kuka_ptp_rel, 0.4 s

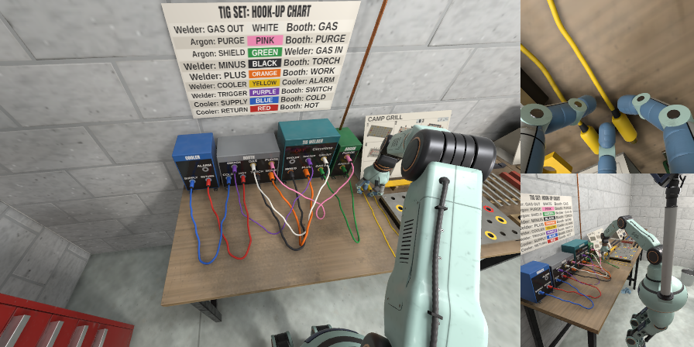R joints 33 51 70 6 53 -64, 514 -341 21, 1 1 -100, 89 46 2, 26, tips 0 -21 146, 18 10 147, -18 10 147. Torso joints 283. Base. Head -8 46. Camera 52 199 685, 69 -10 -72, -14 -99 0

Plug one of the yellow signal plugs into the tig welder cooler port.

PTP_REL {A1 0.02, A2 0.60, A3 -0.16, A4 0.05, A5 -0.43, A6 -0.08}
GRIP(26.2)
